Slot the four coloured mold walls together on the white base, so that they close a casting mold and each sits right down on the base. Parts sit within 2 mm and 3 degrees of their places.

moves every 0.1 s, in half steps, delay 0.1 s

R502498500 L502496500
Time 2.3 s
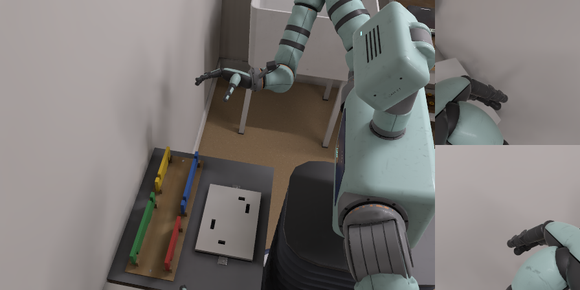C550 R508684456432508427427498568081t513490603i518589604m503590605e583632512 L486693316452515586575456549081t513510603i518411604m503411605e590706269

B495500500
B482500500
R508494500 B467500500
B456500500
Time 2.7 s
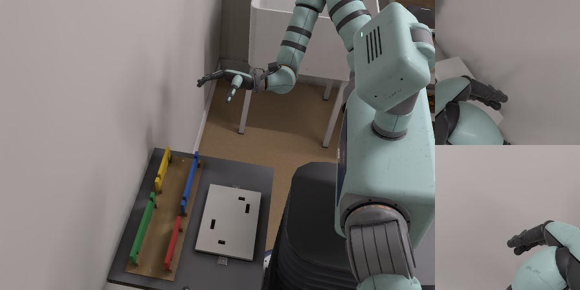C550 R511685455432508427427499568081t513490603i518589604m503590605e587632512 L489694315452515586575456549081t513510603i518411604m503411605e593706268

B454500499
B461500499
B475500500
hold
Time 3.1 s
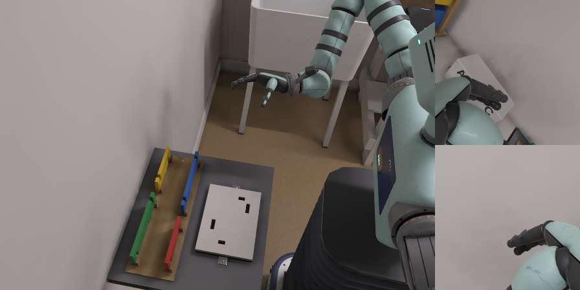C550 R533683450431507428427497569081t513490603i518589604m503590605e605632508 L511692311452514587576457549081t513510603i518411604m503411605e611706264

hold
hold
L504496501
hold
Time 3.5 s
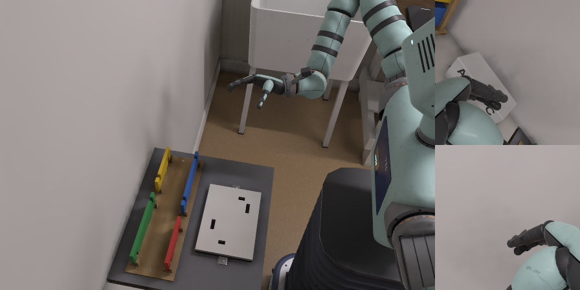C550 R530685451432508427427499569081t513490603i518589604m503590605e607632507 L508694311452515587575456549081t513510603i518411604m503411605e613706264

hold
hold
hold
hold
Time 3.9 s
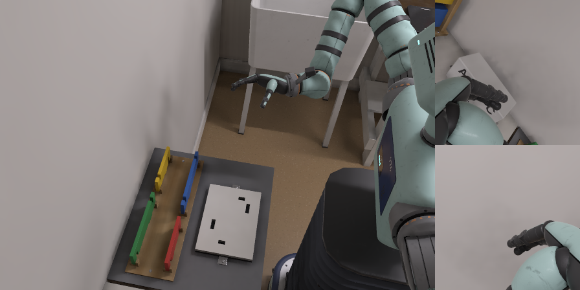C550 R532684451432508427427498569081t513490603i518589604m503590605e607632507 L510693311452515587575456549081t513510603i518411604m503411605e613706264

R501496504498502500500
R502490512489506498500
R496484523477512496500e511494504
R491478538462518493500e515492501
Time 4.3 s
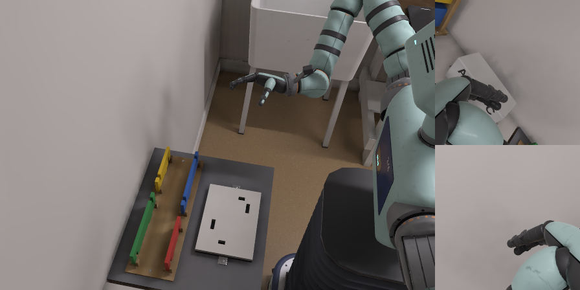C550 R531683453429504429429503571081t513490603i518589604m503590605e608632508 L509693311452515587575456549081t513510603i518411604m503411605e613706264

R486472554447524492500e523490504
R487466568433532493500e529492504
R492464581420538496500e536496507
R498464590404544501500e541500510
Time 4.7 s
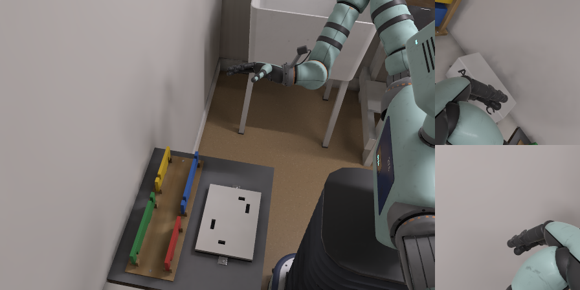C550 R527677466417481448445539574081t513490603i518589604m503590605e613631509 L509693311452515587575456549081t513510603i518411604m503411605e613706264

R505468595389548506500e543504512
R513478597376552511500e545508511
R522488591367554516500e545512511
R530502578358558524500e541518512
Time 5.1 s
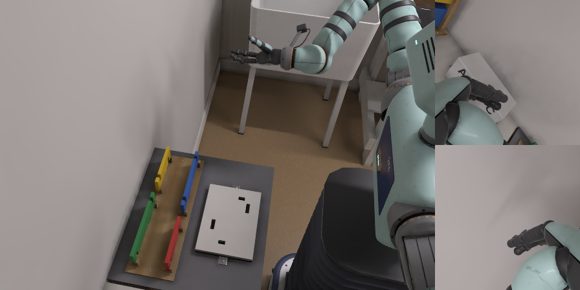C550 R528671489410457510462587532081t513490603i518589604m503590605e623632511 L509693311452515587575456549081t513510603i518411604m503411605e613706264

R536516558351560528500e537526511
R535530534347560531500
R535540509345562529500
R531546482344564525500e524548516
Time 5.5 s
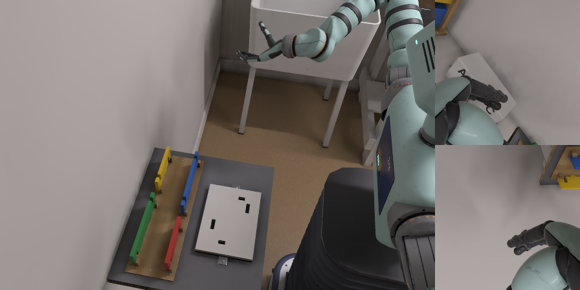C550 R536677502439497579440567456081t513490603i518589604m503590605e633638514 L509693311452515587575456549081t513510603i518411604m503411605e613706264

R525542452345564521500e513554516
R518532429350560516500e509556515
R513518414357556508500e502554512
R510504406365552498500e494556511
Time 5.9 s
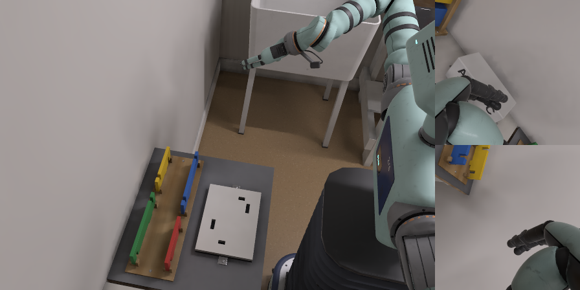C550 R542689489469578554410496456081t513490603i518589604m503590605e636649518 L509693311452515587575456549081t513510603i518411604m503411605e613706264

R507490405378544492500e485556509
R506478409391538487500e483550507
R506470419405530484500e482540504
R507470433421524481500e482538504
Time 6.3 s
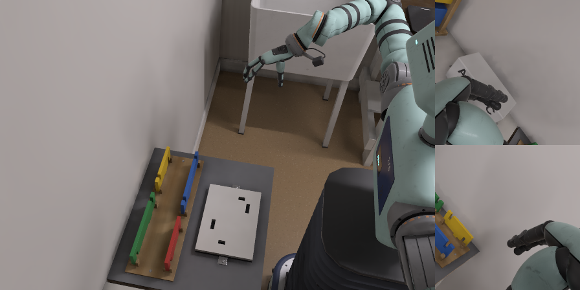C550 R544687466482596480402482500081t513490603i518589604m503590605e634660520 L509693311452515587575456549081t513510603i518411604m503411605e613706264

R508472447437518482500e484526501
R506476460455512487500e486522501
R505482475470506492500
R504490489485502495500
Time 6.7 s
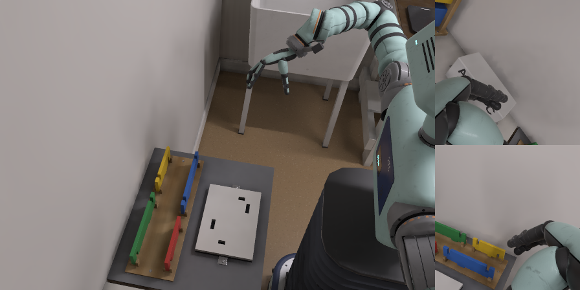C550 R545681454488581443402498517081t513490603i518589604m503590605e630665520 L509693311452515587575456549081t513510603i518411604m503411605e613706264

R504496497
hold
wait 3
R504496499
R506494499
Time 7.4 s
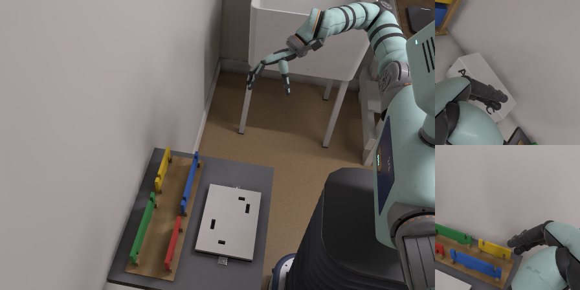C550 R545680454489579440402500518081t513490603i518589604m503590605e630666520 L509693311452515587575456549081t513510603i518411604m503411605e613706264

hold
hold
hold
R493506495t500502501i500498501m500497500
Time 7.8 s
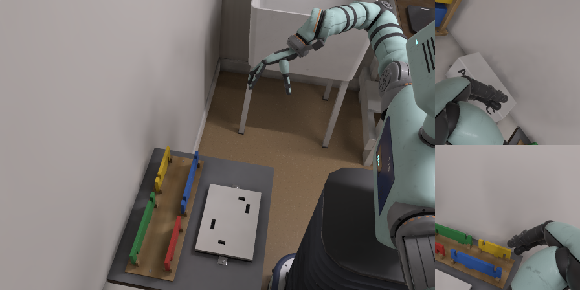C550 R546680453489579440402500518081t513490603i518589604m503590605e630666520 L509693311452515587575456549081t513510603i518411604m503411605e613706264

R482518489t500508501i500492501m500492500
R466536482t500511501i500489501m500488500e455528499
R452552475t500513500i500488500m500488500e436558494
R443560471t500512500i500489500m500488500e424574485
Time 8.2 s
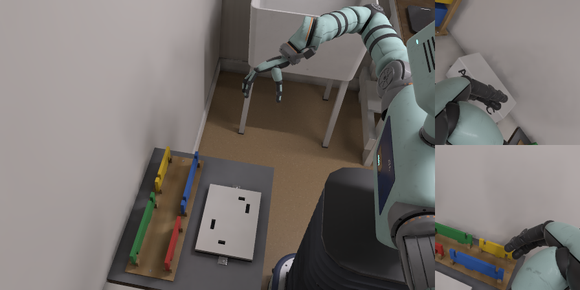C550 R540687451490579440402500518068t513499605i518579606m503580605e624668520 L509693311452515586575456549081t513510603i518411604m503411605e613706264

R438564467t500512500i500489500m500488500
R438566465t500514500i500489500m500488500
R440566465t500511500i500489500m500489500 L504496499
R440568465t500504500i500498500m500499500
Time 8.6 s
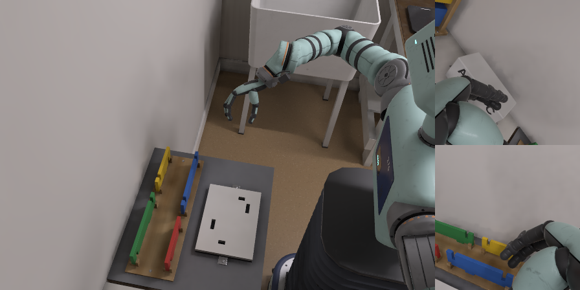C550 R526701444490579440402501517038t513514605i518565606m503565605e608685515 L509693311452515586575456549081t513510603i518411604m503411605e613706264

R438566467t500499500i500498500m500499500
R438566467t500499500i500498500m500499500
R441566469t500505499i500494499m500496499
R443562469t500502500i500498500m500498500
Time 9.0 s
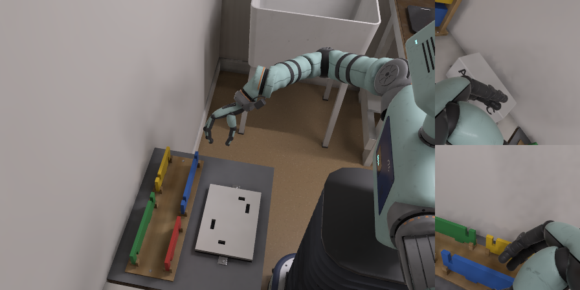C550 R512717436490579440401501517033t513516605i518561606m504562605e597698506 L509693311452515586575456549081t513510603i518411604m503411605e613706264

R443560471t500503500i500497500m500499500
R446558474t500508499i500495499m500497500
R452552475t499500500i500501500m500499500
R464540481t500498500
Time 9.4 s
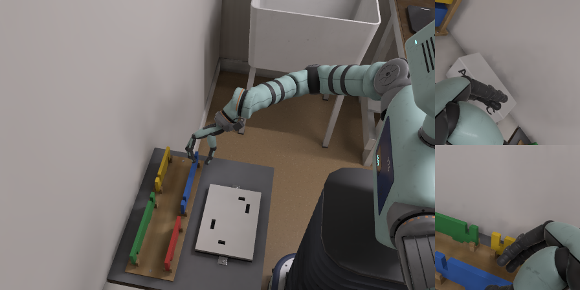C550 R498731429490579440401501517022t513523604i518556605m504559605e587708493 L509693311452515587575456549081t513510603i518411604m503411605e613706264

R477526488500502502500
R491510496
hold
hold
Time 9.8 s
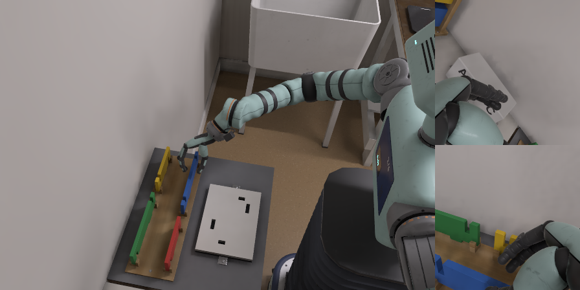C550 R495735427489579440402500518027t513519604i518559605m504559605e585710490 L509693311452515587575456549081t513510603i518411604m503411605e613706264

R500498502
hold
R500502500
R500512498
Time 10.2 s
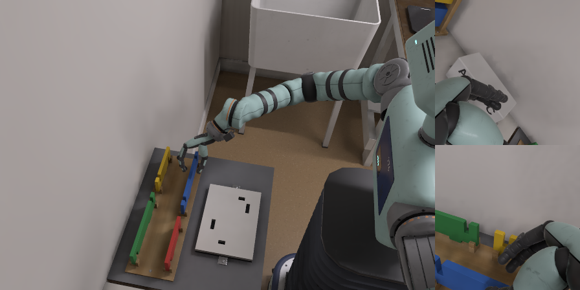C550 R495735427489579440402500518028t513519604i518559605m504559605e585710490 L509693311452515587575456549081t513510603i518411604m503411605e613706264

R497524496
R497532495500500502500
R499534494
R501528494
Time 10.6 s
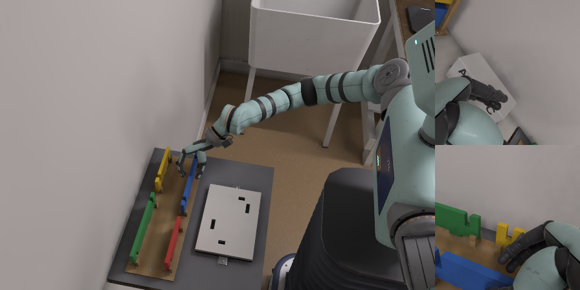C550 R494742426489579440402499518028t513519604i518559605m504559605e585712487 L509693311452515587575456549081t513510603i518411604m503411605e613706264

R502518498
hold
hold
hold
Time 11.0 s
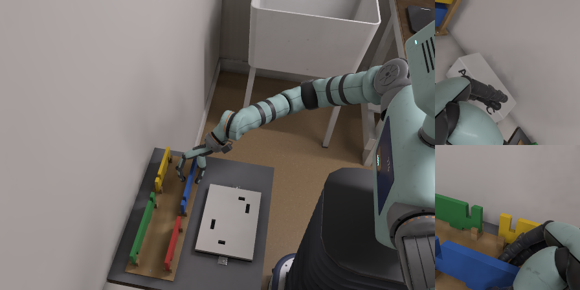C550 R494745425488579440402499518028t513519604i518559605m504559605e586714486 L509693311452515587575456549081t513510603i518411604m503411605e613706264

hold
Rt501506500i500496500m500496500
Rt500507500i501493498m500493497
Rt501513497i501492498m500493497
Rt501513497i500493498m500493497
Rt502512497i500493498m500493497
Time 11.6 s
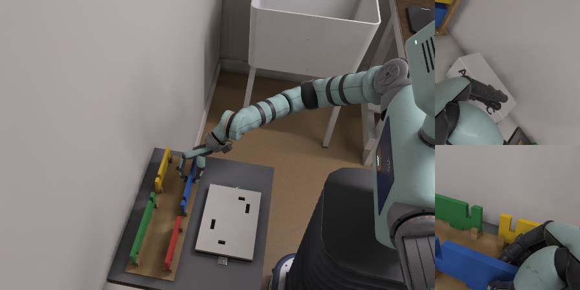C550 R494745425488579440402499518011t514529603i519552604m504552602e586714486 L509693311452515587575456549081t513510603i518411604m503411605e613706264

Rt502510497i500493497m500493496
Rt502512495i500493497m500493496
Rt501513495i499493497
Rm501495498
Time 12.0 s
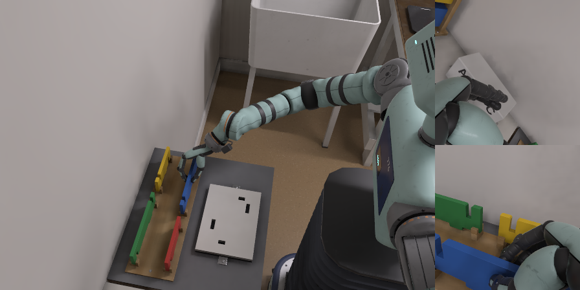C550 R494745425489579440402499518005t514532603i519550603m503549601e586714486 L509693311452515587575456549081t513510603i518411604m503411605e613706264

hold
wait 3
R500496502
hold
hold
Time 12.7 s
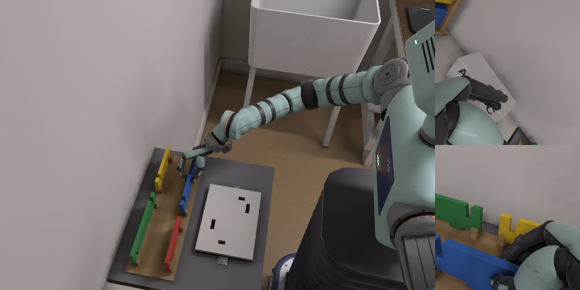C550 R493745425489579440402499518005t514532603i519550603m504550601e585714486 L509693311452515587575456549081t513510603i518411604m503411605e613706264

hold
R502482502
R502470502
R502466500
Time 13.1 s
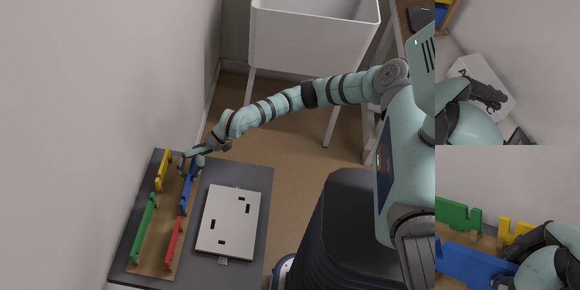C550 R493743425489579440402499518005t514532603i518550603m504549601e585713486 L509693311452515587575456549081t513510603i518411604m503411605e613706264

R502468502
R502478502
hold
hold
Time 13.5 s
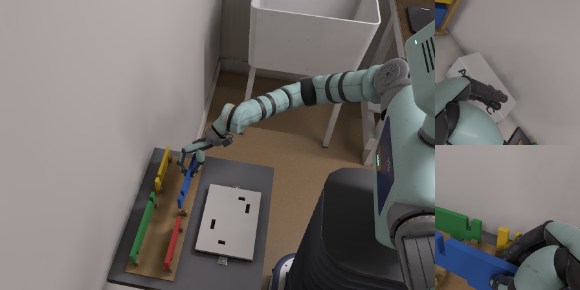C550 R493738425488579440402499518005t514532603i518550603m504549601e584711487 L509693311452515587575456549081t513510603i518411604m503411605e613706264

hold
R512490487500498500500
R525486471
R544488446500494500500
R560492425498492500500
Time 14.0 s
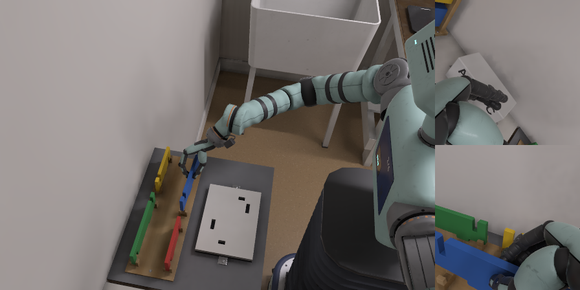C550 R496737422489579440401499517005t514532603i518550603m504549601e585712487 L509693311452515587575456549081t513510603i518411604m503411605e613706264

R565500416498492502500
R564510420498492502500
R546518442498494500500
R528520466498496500500
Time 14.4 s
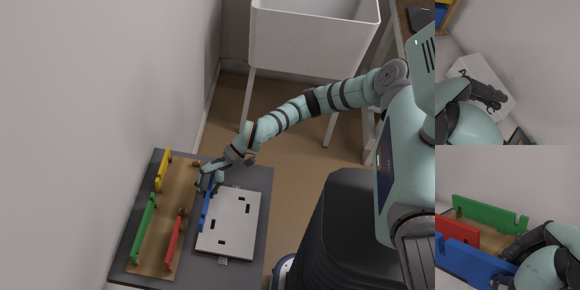C550 R509738405491579439401498512005t514532603i518550603m504549601e588719481 L509693311452515587575456549081t513510603i518411604m503411605e613706264

R514512487
R506502499
hold
hold
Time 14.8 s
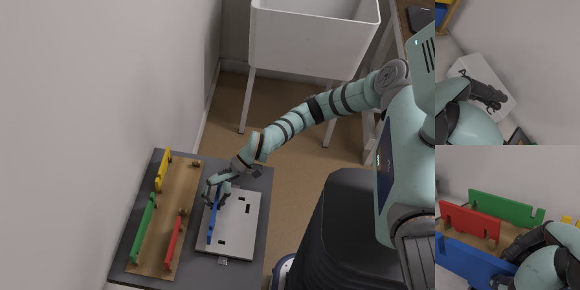C550 R512741400492578438401498510005t514532603i518550603m504549601e590722478 L509693311452515587575456549081t513510603i518411604m503411605e613706264

R502502502
R500508502
R500512502
R502512502500502498500
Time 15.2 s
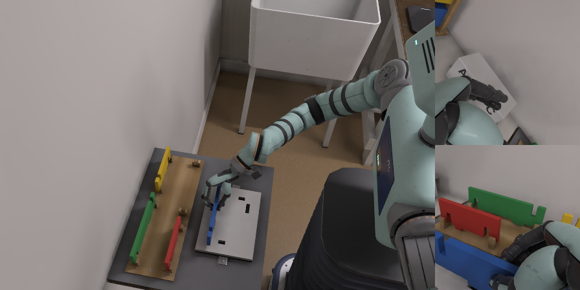C550 R512743400493579439400498510005t514532603i518550603m504549601e590723478 L509693311452515587575456549081t513510603i518411604m503411605e613706264

R502512502
R502510500
R502504500
R502500502
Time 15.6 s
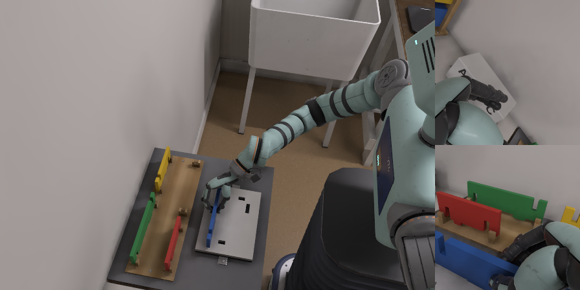C550 R512746400493578438401499511004t514532603i518550603m504549601e591724477 L509693311452515587575456549081t513510603i518411604m503411605e613706264

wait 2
Rt500506498i500497499m500498499
Rt499500500i500499500m500499500
R502498502t500499500i500501500m500501500
R502492502t500499500i500502500m500502500
R502478502t500498500i500502500m500502500
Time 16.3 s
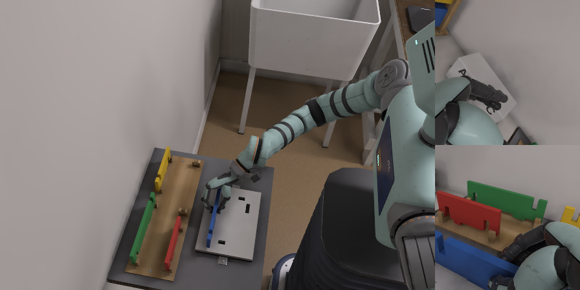C550 R512746400493579439401499511008t514530603i519551603m504550601e591724477 L509693311452515587575456549081t513510603i518411604m503411605e613706264

R500460502t500498500i500503500m500503500
R492438510t500497500i500503500m500503500
R480426522502500500500t500497500i500501500m500501500
R458440543502502500500t499493501i500502501m500503502
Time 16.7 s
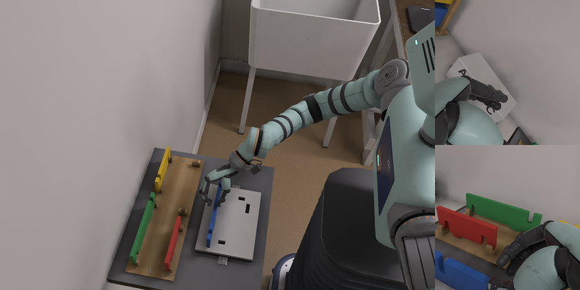C550 R511736402493579439401499511013t514528603i519554603m504553601e588721478 L509693311452515587575456549081t513510603i518411604m503411605e613706264

R437462562502504500500t499493501i499503502m500504503
R425482574502504500500t499494501i499504502m499505503
R424492578502504500500i499503501
R424498578504506499500
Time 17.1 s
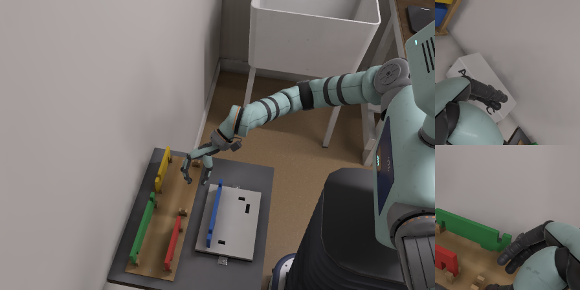C550 R496729415492580440401500513024t513521604i518558605m504558604e581712483 L509693311452515587575456549081t513510603i518411604m503411605e613706264

R423504576504506501500i500501500m500501500
R427512572502504502500i500501500
R434518566502504500500
R451518551
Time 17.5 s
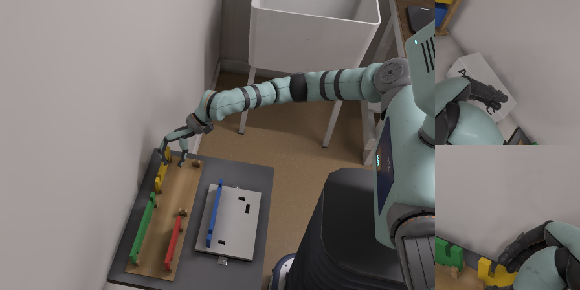C550 R479732431491581442401500516027t513520604i518559605m503559605e575705484 L509693311452515587575456549081t513510603i518411604m503411605e613706264

R470516533502504502500
R489510515
R499500504
hold
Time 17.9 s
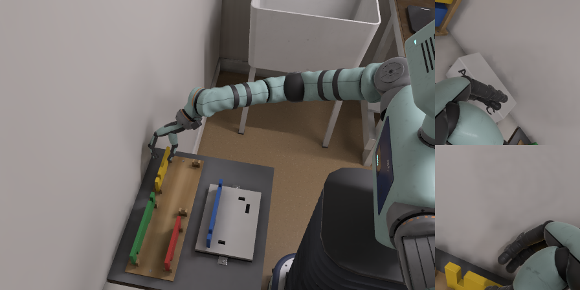C550 R473735437490581443402500517027t513520604i518559605m503559605e571703482 L509693311452515587575456549081t513510603i518411604m503411605e614706264

hold
R504508497
R504520497
R501530496498500500500
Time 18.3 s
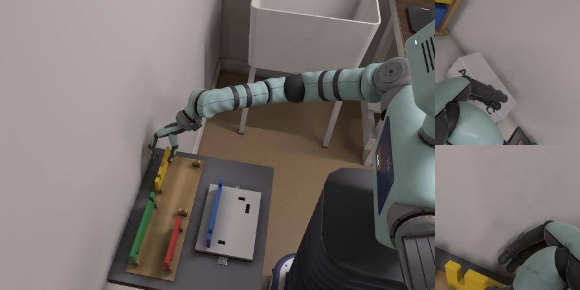C550 R473736437490582443402500518027t513520604i518559605m503559605e571703481 L509693311452515587575456549081t513510603i518411604m503411605e614706264

R501536494
R503532495
R504524497
R502512498
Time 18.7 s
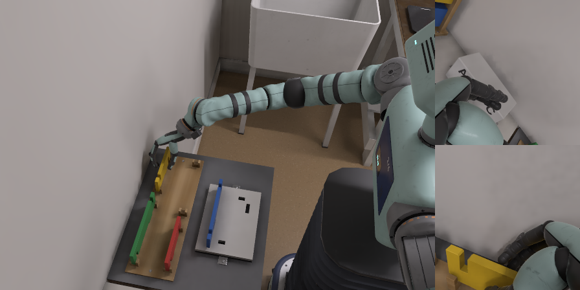C550 R473744436490581442402500518027t513520604i518559605m503559605e572706479 L509693311452515587575456549081t513510603i518411604m503411605e614706264

hold
hold
Rt500507500i500497500m500496501
Rt500508500i501493499m500493498
Rt501514497i501492498m500493497
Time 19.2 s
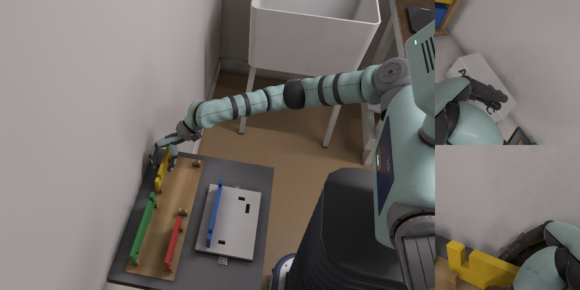C550 R473745436489581442402500518025t513521605i518559605m503558605e572707478 L509693311452515587575456549081t513510603i518411604m503411605e614706264

Rt502514496i501493498m500493497
Rt502513496i500493498m500493497
Rt502512495i499493497m500493496
Rt502513494
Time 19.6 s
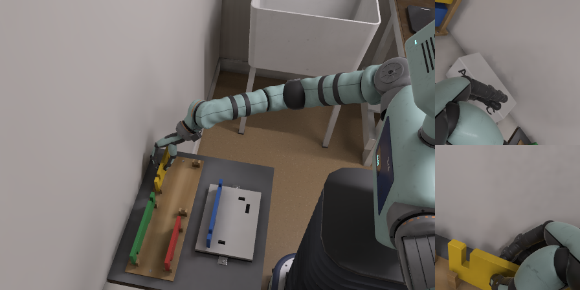C550 R473745436489581442402500518006t514533603i519551604m503551602e572707478 L509693311452515587575456549081t513510603i518411604m503411605e614706264

Rm501494497
hold
Rt501512495
hold
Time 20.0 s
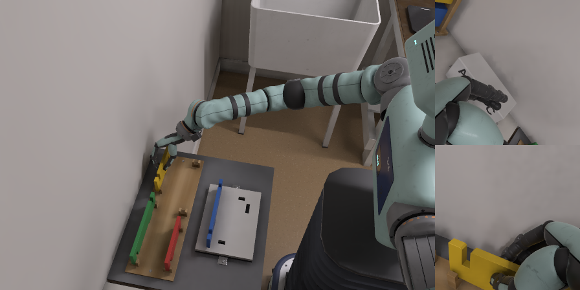C550 R473745436489581442402500518004t514534602i518551603m504551602e572707478 L509693311452515587575456549081t513510603i518411604m503411605e614706264

hold
R502484502
R502470502
R502464502
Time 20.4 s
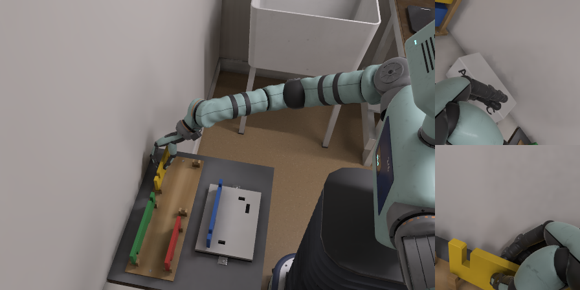C550 R473743436489581443402500518005t514534602i518551603m504551602e572706478 L509693311452515587575456549081t513510603i518411604m503411605e614706264

R504468501
R502480502
R502490502
hold
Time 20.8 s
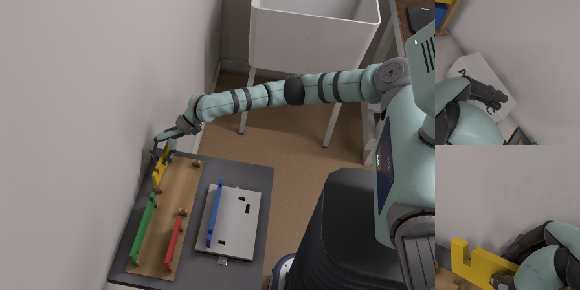C550 R473738436489581442402500518004t515534602i518551603m504550602e571704480 L509693311452515587575456549081t513510603i518411604m503411605e614706264

hold
R505484495500494500500
R512468487500488500500
R525454473498476502500
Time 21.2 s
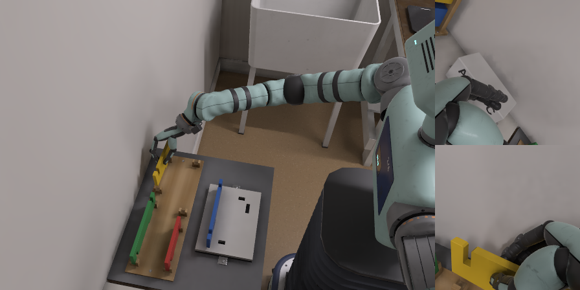C550 R474736435491581442401500515004t515534602i518551603m504550602e571704480 L509693311452515587575456549081t513510603i518411604m503411605e614706264

R538450458498462502500
R547462448498452502500
R549478441496446501500
R551488437496444501500
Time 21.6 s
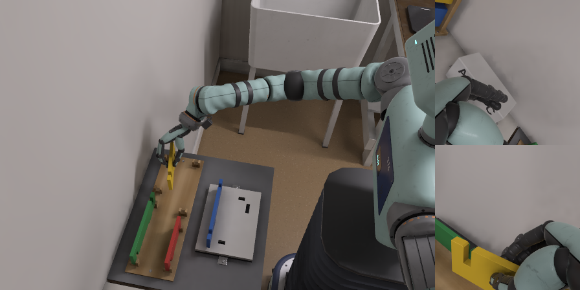C550 R482728425507581442401498485004t515534602i518551603m504550602e571701482 L509693311452515587575456549081t513510603i518411604m503411605e614706264

R551494437496444503500
R553496436496444503500
R553496436498444500500
R553496436498444500500
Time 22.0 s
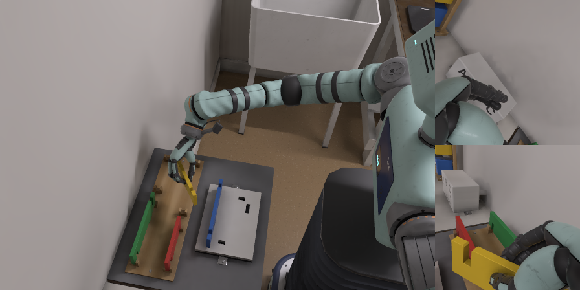C550 R494728411529580448415496447004t515534602i518551603m504550602e568702477 L509693311452515587575456549081t513510603i518411604m503411605e614706264

R553496436496444503500
R553496436496444503500
R552496435498446500500
R552498435498446500500
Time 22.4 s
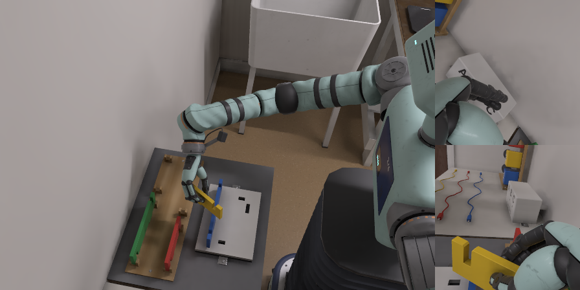C550 R505728398547580462444494417004t515534602i518551603m504550602e562701467 L509693311452515587575456549081t513510603i518411604m503411605e614706264

R553500438498448502500
R549502441498450502500
R544506446498454502500
R535508460498466500500
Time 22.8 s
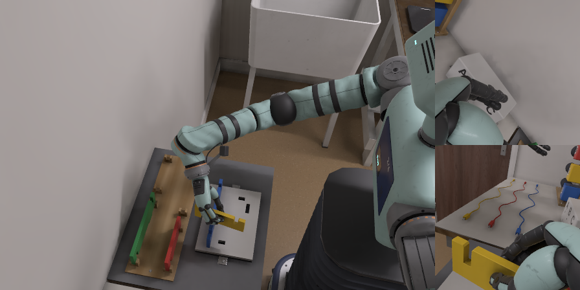C550 R516729384557580482480492402004t515534602i518551603m504550602e557698453 L509693311452515587575456549081t513510603i518411604m503411605e614706264

R524508475500478500500
R512502489
R506498499
hold
